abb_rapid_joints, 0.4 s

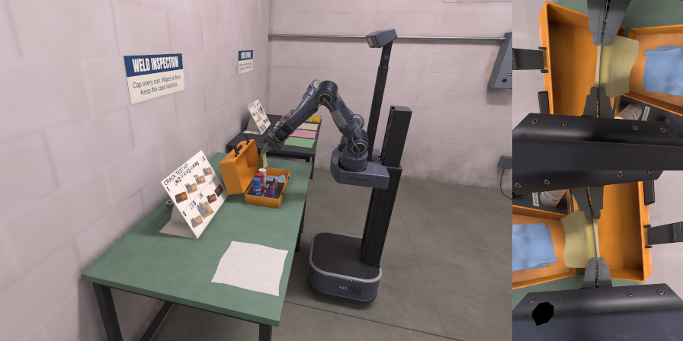R joints -8 53 28 96 -103 27 8, 579 86 217, 59 38 -71, 77 1 64, 2. L joints 8 33 14 110 -100 18 -4, 577 174 216, 64 -10 -76, -77 0 -64, 2. Torso joints 593. Base. Camera 215 1754 804, 23 -89 -40, -97 -26 2
T_ROB_R: MoveAbsJ [-8.1,53.4,27.9,96.0,-103.2,27.2,7.8], vmax, fine, tool0;
T_ROB_R: g_MoveTo 1.7;
T_ROB_L: MoveAbsJ [7.9,33.1,14.2,109.8,-100.5,18.5,-3.7], vmax, fine, tool0;
T_ROB_L: g_MoveTo 2.1;
Set_torso [592.8];
Set_base [0.0,0.0,0.0];

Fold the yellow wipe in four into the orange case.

T_ROB_R: MoveAbsJ [-7.5,58.8,26.9,91.1,-116.8,27.0,15.0], vmax, fine, tool0;
T_ROB_R: g_MoveTo 2.9;
T_ROB_L: MoveAbsJ [13.2,39.6,18.8,105.6,-121.8,20.8,11.8], vmax, fine, tool0;
T_ROB_L: g_MoveTo 3.4;
Set_base [0.0,0.2,0.0];
